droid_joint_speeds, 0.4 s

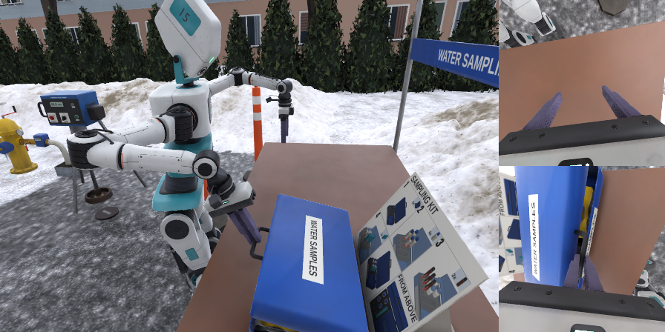R joints 83 131 -92 127 -91 57 -79, 263 -541 140, 42 -4 -91, -87 26 -41, 12. L joints 105 43 -108 92 100 -82 -151, 504 238 158, 0 0 -100, 30 95 0, 100. Torso joints 393. Base. Camera 219 -1205 667, 6 91 -42, 100 -8 -5

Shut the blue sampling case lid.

[-0.03, -0.01, -0.13, -0.01, -0.06, -0.10, -0.02, 0.92, 0.00, 0.00, 0.00, 0.00, 0.00, 0.00, 0.00, 0.22, 0.000, 0.000, 0.000, 0.000]
